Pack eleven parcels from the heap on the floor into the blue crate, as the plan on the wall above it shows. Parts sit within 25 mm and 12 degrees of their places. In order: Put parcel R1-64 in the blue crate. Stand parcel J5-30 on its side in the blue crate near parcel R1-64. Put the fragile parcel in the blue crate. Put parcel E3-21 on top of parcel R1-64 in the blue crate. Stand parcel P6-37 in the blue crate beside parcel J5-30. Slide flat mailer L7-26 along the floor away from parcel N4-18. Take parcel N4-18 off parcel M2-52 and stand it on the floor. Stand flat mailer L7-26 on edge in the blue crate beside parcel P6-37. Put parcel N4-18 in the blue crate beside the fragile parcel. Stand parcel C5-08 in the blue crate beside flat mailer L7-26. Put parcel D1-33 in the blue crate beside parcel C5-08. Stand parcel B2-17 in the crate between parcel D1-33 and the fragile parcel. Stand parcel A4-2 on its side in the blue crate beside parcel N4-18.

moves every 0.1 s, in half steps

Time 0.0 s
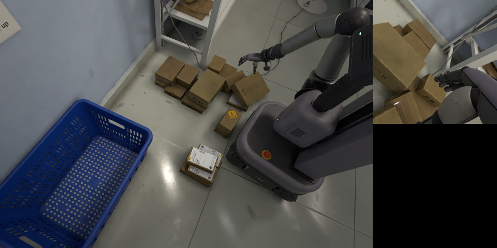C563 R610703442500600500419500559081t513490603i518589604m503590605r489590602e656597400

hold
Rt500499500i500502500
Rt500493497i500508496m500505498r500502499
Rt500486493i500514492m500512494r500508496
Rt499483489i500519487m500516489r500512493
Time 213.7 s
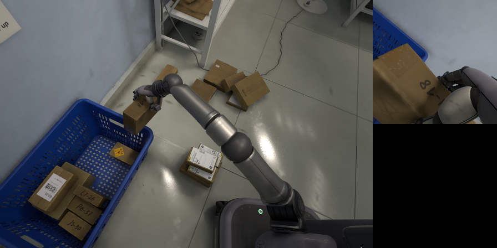C563 R472675355485598488414493551063t513503605i518580607m503577606r490577602e549634295

B526530500
B519521500
B511511500
B506502500
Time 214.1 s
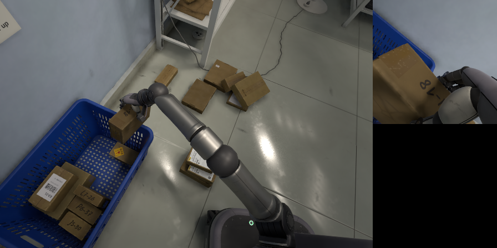C563 R462675346485598488414493551063t513503605i518580607m503577606r490577602e539634286

B511493500
B524485500
B537478500
B545474500
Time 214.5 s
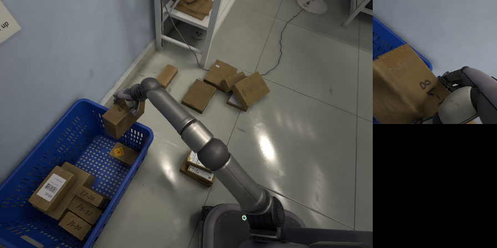C563 R453674353485598488414493551063t513503605i518580607m503577606r490577602e531634293

B548472500
B545474500
B538478500
B526485500
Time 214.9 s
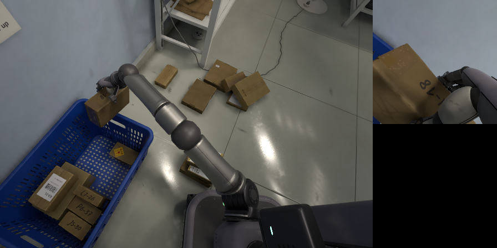C563 R434675366485598488414494551063t513503605i518580607m503577606r490577602e512634306

B513493500
hold
hold
hold
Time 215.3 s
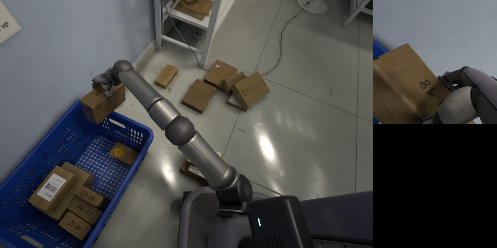C563 R432674368485598488414493551063t513503605i518580607m503577606r490577602e509634308

hold
hold
hold
R483492484500498502500
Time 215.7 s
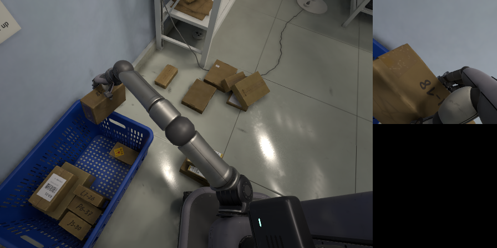C563 R432675368485598488414493551063t513503605i518580607m503577606r490577602e509634308

R463490466499494504500
R438488442499490504500
R423492423499488504500
R417506408499488504500
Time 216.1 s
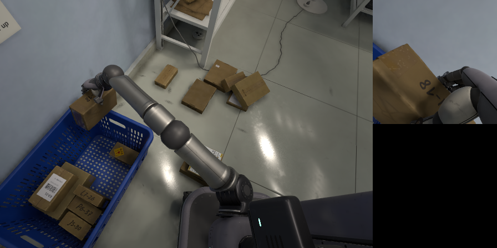C563 R421674359484598487412492547063t513503605i518580607m503577606r490577602e506637306

R417522399500488502500
R427546401501490498500
R438566402506492490500
R457578404511496485500
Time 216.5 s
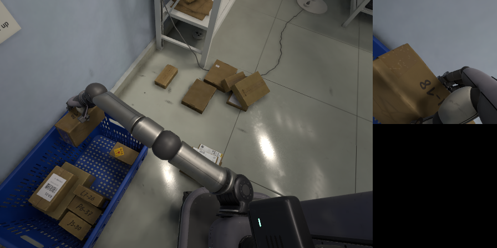C563 R410683343487598487409494542063t513503605i518580607m503577606r490577602e500641299

R473578404514498482500
R490562412514500482500
R500544428513500484500t499521499m501493500r500494501
R505522453
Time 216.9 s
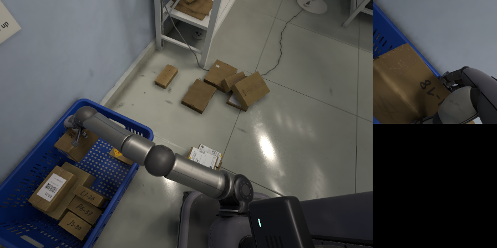C563 R408693329497600495409499541063t513503605i518580607m503577606r490577602e495640287

hold
Rr500496500
R501496498502500500500
hold
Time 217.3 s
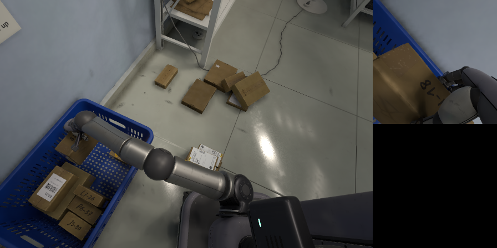C563 R408694328498600496409500541063t513503605i518580607m504577606r490577602e495639284

hold
R501518498
R501542498502500500500
R501576498e486530493
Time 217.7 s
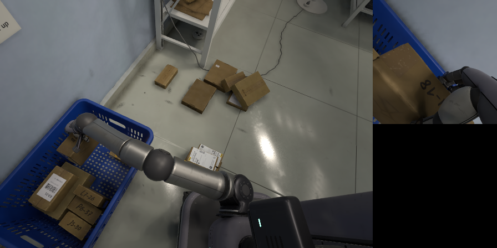C563 R408699328498600497409500541063t513503605i518580607m504577606r490577602e494640284

R501596498504500499500
R501608498
R502608500504500501500
R502602500
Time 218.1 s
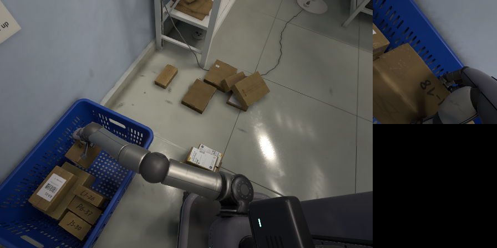C563 R408717327499600498409499541063t513503605i518580607m504577606r490577602e492647284

R500594500
R500588500
R500586500
R500586500
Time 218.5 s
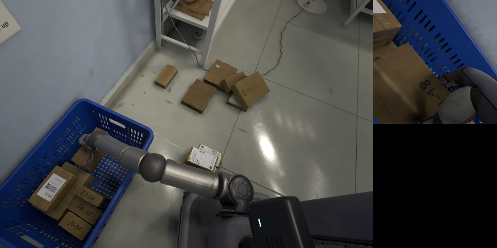C563 R408732327498600499409499541063t513503605i518580607m504577606r490577602e490656286

R500582500
R500570500
R500556500
R500544502
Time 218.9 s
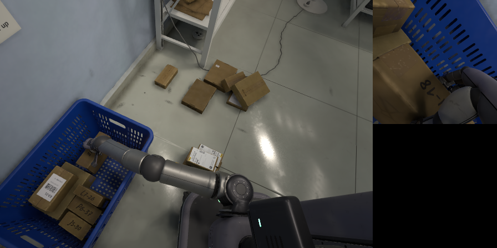C563 R408744328498600499409499541063t513503605i518580607m504577606r490577602e490666288

R502534500
R502520500
hold
hold
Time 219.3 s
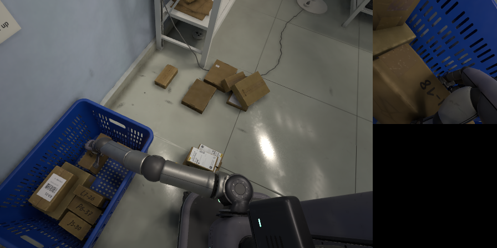C563 R409748328498600499409499541063t513503605i518580607m504577606r490577602e490671289

R500496500
hold
R500496500
hold
R500498500t500511500i500497500m500496500r500498500
Rt501500500i500499500m500499500r500499500
Rt500498500i500502500m500502500r500501500
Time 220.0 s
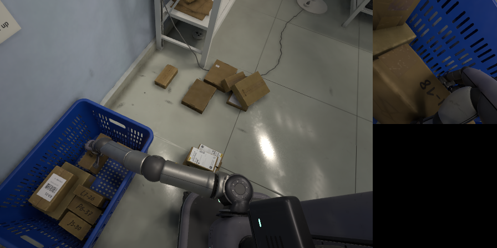C563 R408748328498600499409499541066t513501605i518580606m503578606r490578602e490671289

Rt500498500m500503500r500503500
Rt499497501i500503500m500504500r500504500
Rt500492499i500507497m500510500r500508500
Rt500490498i500509496r500507500
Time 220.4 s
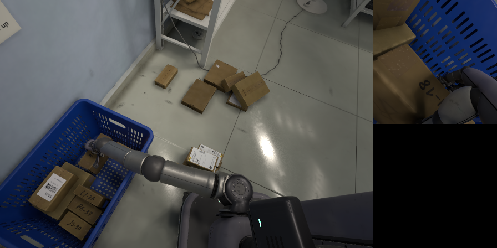C563 R408748328498600499409499541079t513494605i518586605m503586606r489584602e490671289

Rt500491497i500512494m500506499r500506500
Rt500496499i500512494r500505500
Rt500499500i500508495m500501499
R500484500i500499500
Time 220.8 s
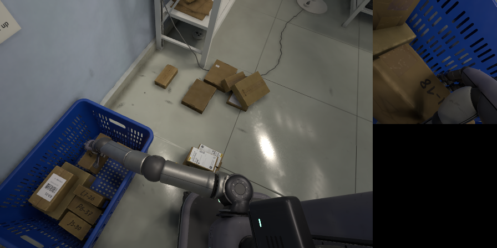C563 R409748328498600499409499541081t513488603i518595602m503589605r489590602e490671289

R500464500i500495502
R500440498
R500420498500500498500
R501414498i500501500
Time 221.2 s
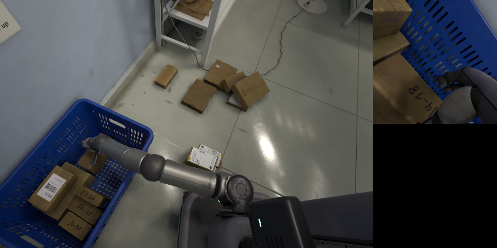C563 R408739328499600499409499541081t513489603i517587605m503590605r489591602e490664288

R502418500
R502436500
hold
hold
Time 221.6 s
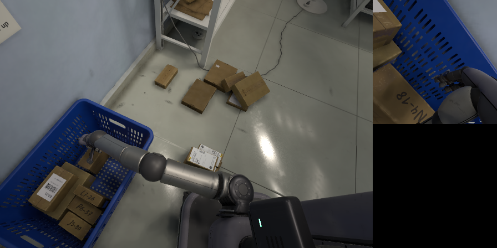C563 R409730328499600498409500541081t513489603i518589604m503590605r489591602e490656287

R500492500
hold
hold
hold
R505476513496502501500t500503501i500497501m500496500r500495500
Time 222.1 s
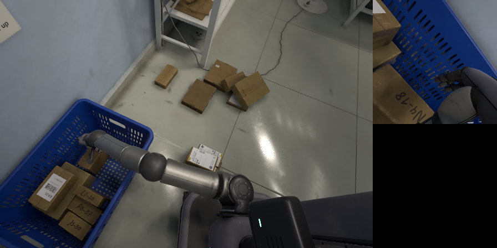C563 R409730328499600498409500541081t513489603i518589604m503590605r489590602e490656286

R512454532490506501500t500504501i500496501
R527428559484510500500m500494500e517470533
R543414580479514497500i500495500m500495500r500496500e524466547
R558408590474518496500t499504501i500499500m500499500
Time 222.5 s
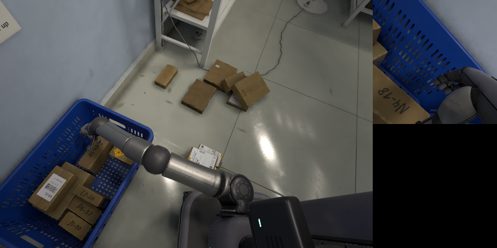C563 R413719337500599489411505546077t513493604i517583605m503583605r489584602e492652291

R571408591472520495500t500512502i500495501m500498501
R584410588472522495500t500505501i500498500m500498500
R595416583471524493500t500510501i500494501m500496500
R608432578469526491500t500514501i500492501m500494500
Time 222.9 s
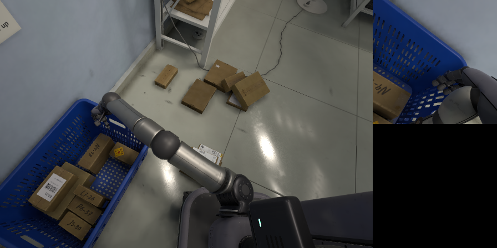C563 R427705351500596473418516556064t513503606i517578606m503580605r489583603e499644301

R619450571466528488500t500496499i500502499m500501500
R628476565465528484500
R632498557463528483500m500503500
R637518552462528481500
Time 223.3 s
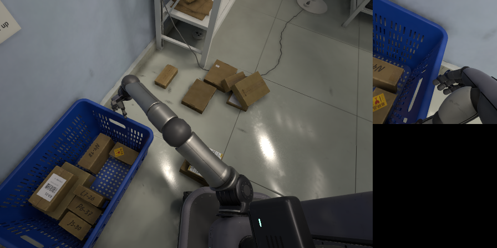C563 R447701361502589454430534563070t513498605i517581605m503581605r489583603e507638309

R639530543462528481500i500501500e543498547
R639538537462530481500e540504544
R640544531462530481500
R640550524463528483500
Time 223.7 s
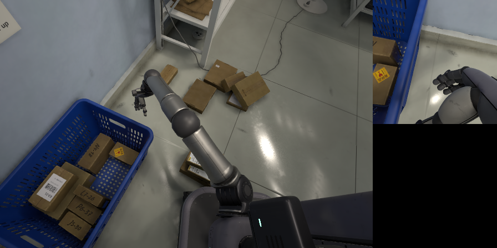C563 R470707367502577436446554564072t513498605i517582605m503581605r489583603e514638316

R641554518463528483500
R641556512463528485500
R640558506463528485500
R640560499463528485500e546530542
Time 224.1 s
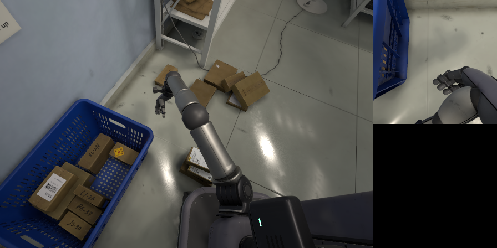C563 R493716369496562422461571558072t513498605i517582605m503581605r489583603e522640324

R639562494463528485500
R637564488463528485500
R636564482464528487500
R636566474464528487500
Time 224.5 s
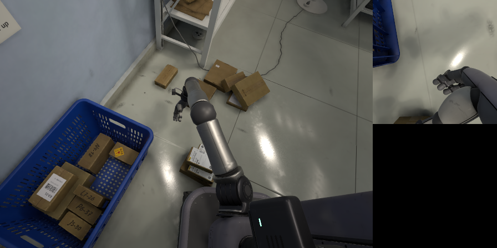C563 R515726366487545412476585547072t513498605i517582605m503581605r489583603e530646331

R634566468464528487500
R633566462466528486500
R631566456466528486500
R630566451466528488500
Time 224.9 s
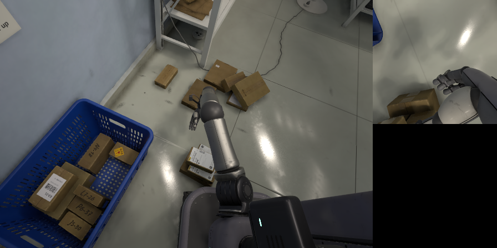C563 R536737360475528407489594531072t513498605i517582605m503581605r489583603e540654336

R629564447466528488500
R625562441468528488500
R619558439470528487500
R599548444475524490500
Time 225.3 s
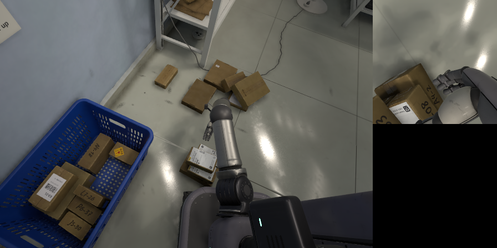C563 R556746351461513409500599515072t513498605i517582605m503581605r489583603e552663339

R577536454482518492500
R548522471488510495500
R525510483
R509502494
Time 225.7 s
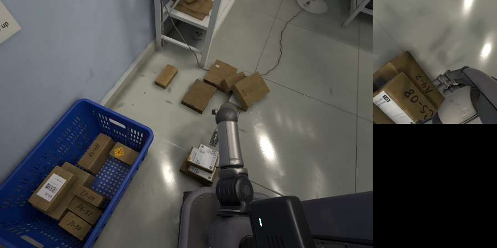C563 R564750346456508411503600508072t513498605i517582605m503581605r489583603e559668340

hold
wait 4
R499500502
hold
R498500500
